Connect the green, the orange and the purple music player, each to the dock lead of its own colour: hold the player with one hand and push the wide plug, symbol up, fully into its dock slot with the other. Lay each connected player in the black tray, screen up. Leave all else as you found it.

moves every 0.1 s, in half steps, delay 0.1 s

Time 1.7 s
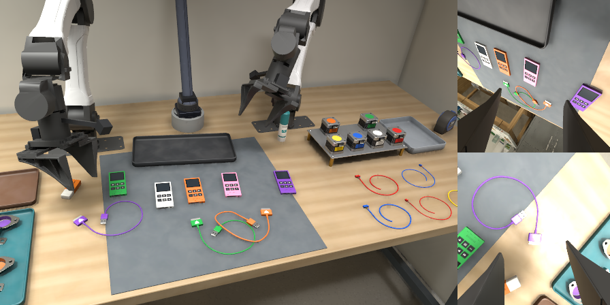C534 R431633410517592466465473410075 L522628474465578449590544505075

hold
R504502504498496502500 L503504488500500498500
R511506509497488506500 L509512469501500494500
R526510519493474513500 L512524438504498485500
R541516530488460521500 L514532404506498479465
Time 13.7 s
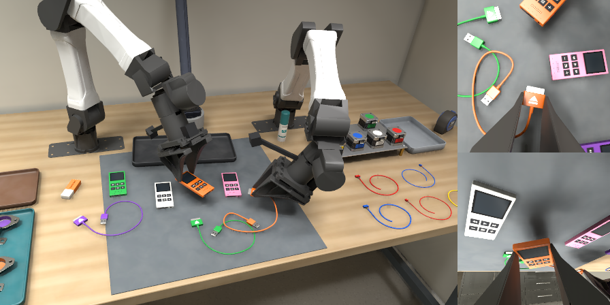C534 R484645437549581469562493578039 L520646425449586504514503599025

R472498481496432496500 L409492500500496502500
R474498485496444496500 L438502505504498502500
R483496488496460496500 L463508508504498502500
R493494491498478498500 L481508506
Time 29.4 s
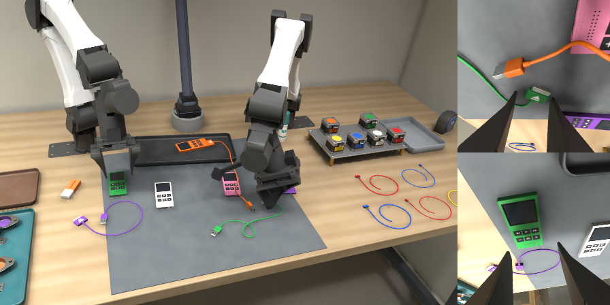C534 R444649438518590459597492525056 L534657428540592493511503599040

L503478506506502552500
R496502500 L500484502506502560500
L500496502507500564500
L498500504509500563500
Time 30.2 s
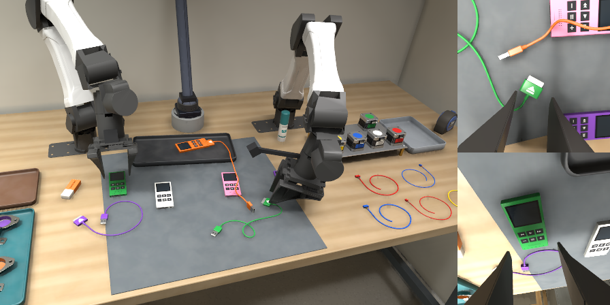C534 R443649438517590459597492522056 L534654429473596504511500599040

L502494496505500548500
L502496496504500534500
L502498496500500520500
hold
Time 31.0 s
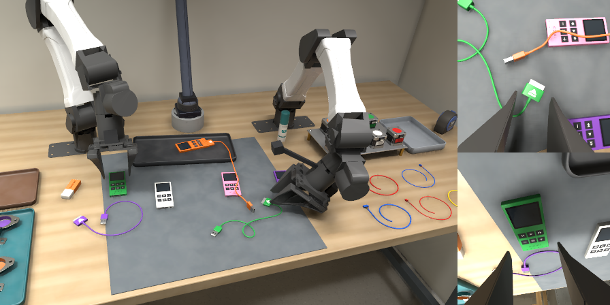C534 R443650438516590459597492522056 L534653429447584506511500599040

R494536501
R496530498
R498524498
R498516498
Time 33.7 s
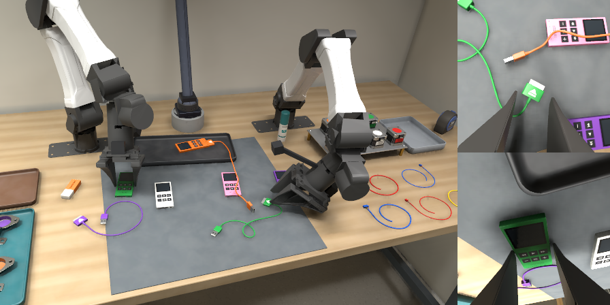C534 R449656438510590459599491506055 L534653429447584506511500599040

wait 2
R495500509496502502500
R496492519492502501500
R494482535486502501500
R493474545480502500500
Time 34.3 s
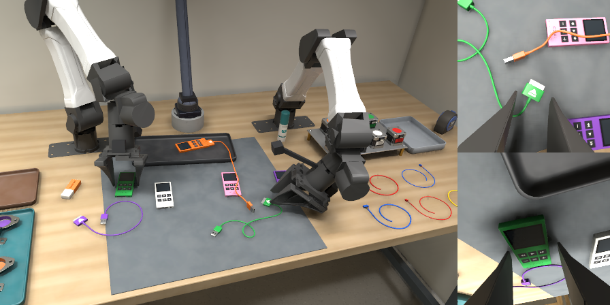C534 R448656439510590457600492505056 L534653429447584506511500599040

R492476541480502498500
R493484531484502498500
R496494519
hold
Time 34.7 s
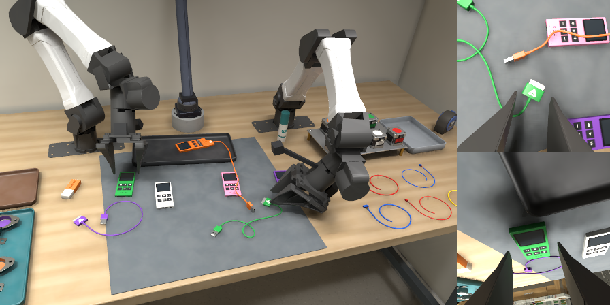C534 R448652446510585448600491505056 L534653429447584506511500599040

hold
R496500502
hold
L500500500
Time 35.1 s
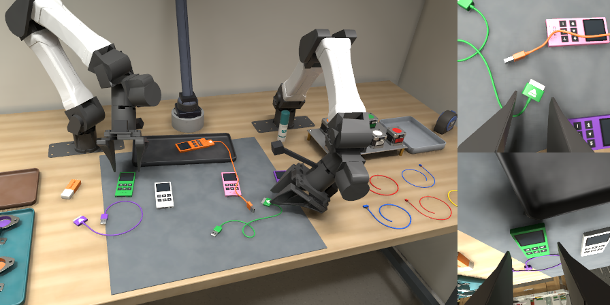C534 R448651447510584446599491505056 L534653429447584506511500599040

R496508504 L496498500502510500500
R497514506 L494496501502522500500
R497520506500500502500 L490496499502536498500
R496522502 L484500502500544498500
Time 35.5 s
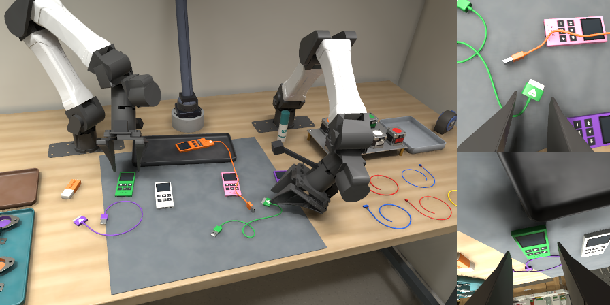C534 R447652448510584446599491505056 L534653429447584509516500599040

R498522500500500502500 L486518501500536498500
R500518498 L492534501502522500500
R500512498 L498538502
R500506500500500502476 L498528502502504500478
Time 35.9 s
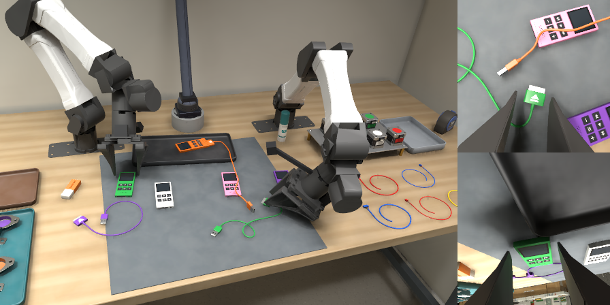C534 R447655448509584447600492505056 L532655428451585519536500593040

hold
L500510498
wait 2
R498502498498500500491
L500510498498500498490
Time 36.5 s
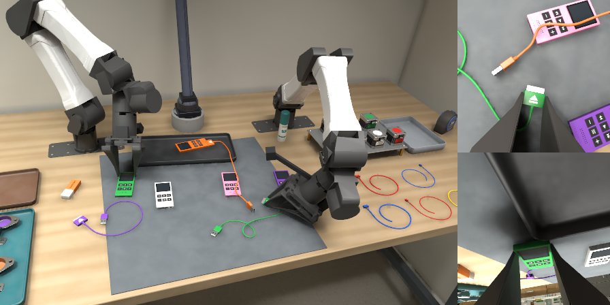C534 R447656448509584447600492505039 L532657429451584521537499593025

hold
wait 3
R502492498 L500496496
R504480496498500498500 L497482494496500498500
R507464493498496498500 L483462494496496500500
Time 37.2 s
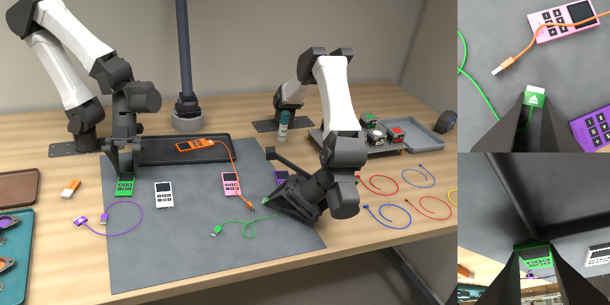C534 R447656448509584447600492505039 L532657429451584521537499593025

R517454490498486496500 L463446494496490500500
R531452485498470496500 L434438487494482501500
R542456477496454498500 L410442484492474501500
R549462473496442498500 L393454479492468499500
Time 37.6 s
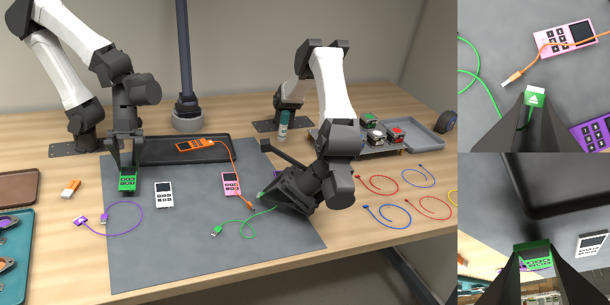C534 R449650447514584447599492513039 L527650428450585517532500595025

R555468470494434499500 L387466482494466499500
R559476468494432497500 L400476489498472500500
R561484469494430497500 L417484497500480504500
R561490469494430497500 L444496502502490504500
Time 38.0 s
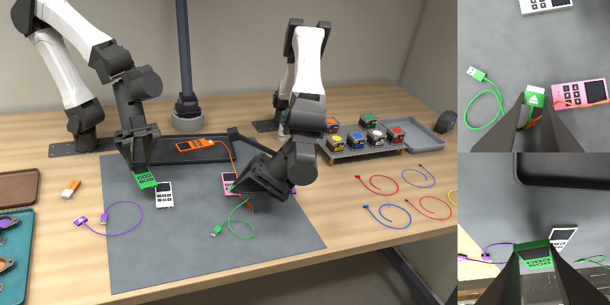C534 R458645442532583454587493548039 L508644425449586504514504599025

R561494471494430497500 L464506506504496504500
R559496470493430495500 L481506506
R557498470493430495500
R555500470494432497500
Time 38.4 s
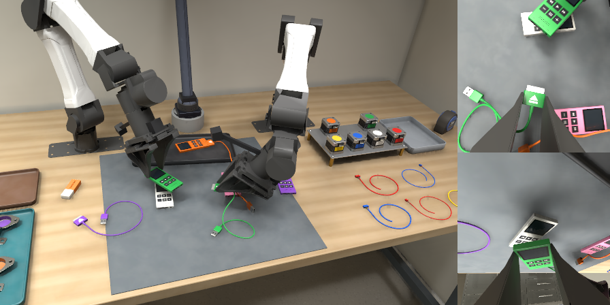C534 R467645438550581469560493580039 L501644425447585503510502599025

R553500472494436497500
R544498477496448496500
R532498482498464496500
R519498490498480498500
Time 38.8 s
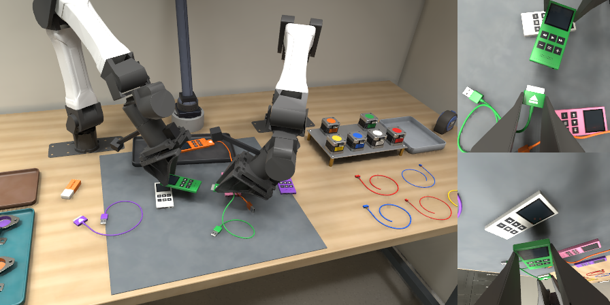C534 R476645433559580488526495596039 L501644425447585503510502599025

hold
hold
hold
L492504503502500502500
L488506505
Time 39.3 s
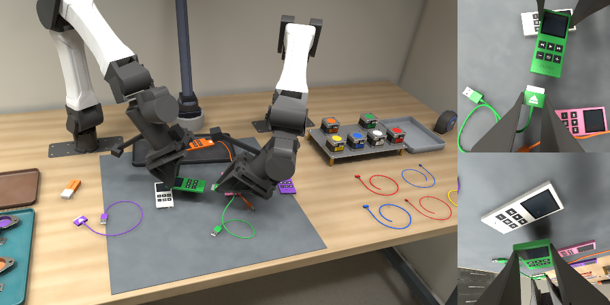C534 R478645432560579492518497598039 L501644425447585503510502599025

L483510508504500504500
L481514508506500503500
L481514508506500503500
L485512508504500504500
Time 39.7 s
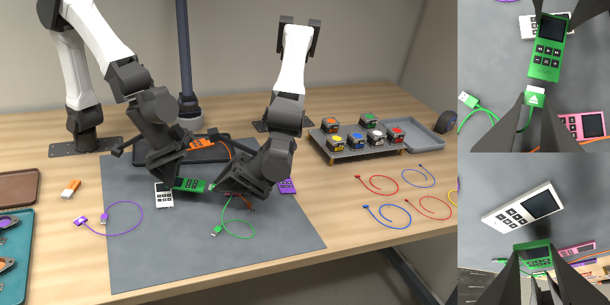C534 R478645432560579492518497598039 L499645426446584505510501600025

L488510505
L490510505
L492508503502502502500
hold
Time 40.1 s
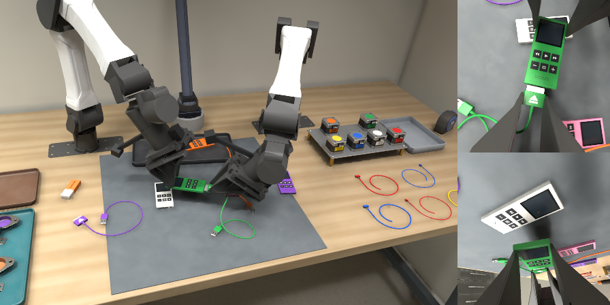C534 R478645432560579492518497598039 L497647427445584506510500600025

hold
hold
R529476489493494487500 L475492507501504508500
R556456482487490473500 L451478513500508516500
R585428471479486456500 L426466526501512526500
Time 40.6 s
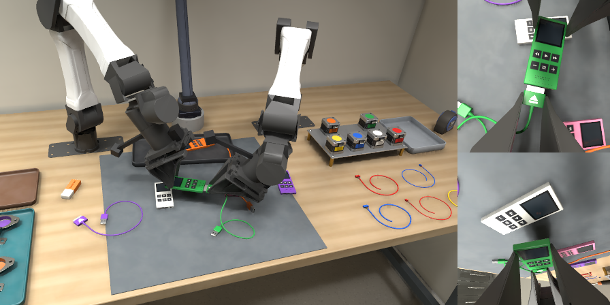C534 R478645433560579492517496598039 L497647427445583506510499599025

R619398465470480441500 L404452538502516534500
R642366459462474428500 L387438550503522544500
R660340455457468414500 L372426560505526550500
R668326454454466410500 L366422565506530554500
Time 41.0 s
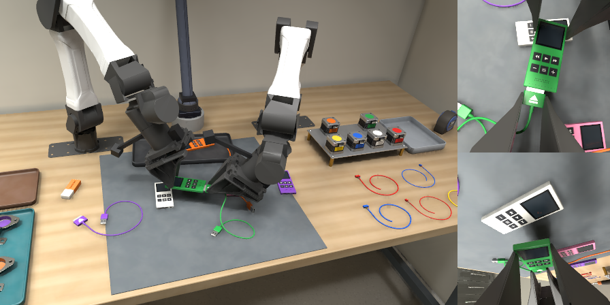C534 R479645432561579492517497598039 L495646428443582506510500600025

R676316455452464407500 L364418567506530554500
R674316455452464407500 L366418567506530554500
R670322458452466409500 L372422564506530552500
R647350462459472422500 L391434554505524544500
R619384469469478439500 L414450541504520534500
R586420477479486458500 L439468529502514522500
R549452487489492475500 L466484518501508512500
